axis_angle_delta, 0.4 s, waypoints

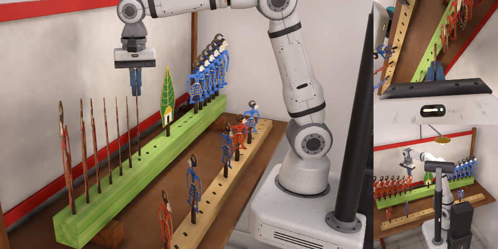R 516 207 1143, 0 0 -100, 80 60 0, 2. Base. Camera -90 1073 1468, 42 -82 -38, -89 -46 0

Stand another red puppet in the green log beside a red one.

position: 0.6 0.9 -0.3; rotation: 0.16 -0.11 0.98 1.4; gripper: 0.0
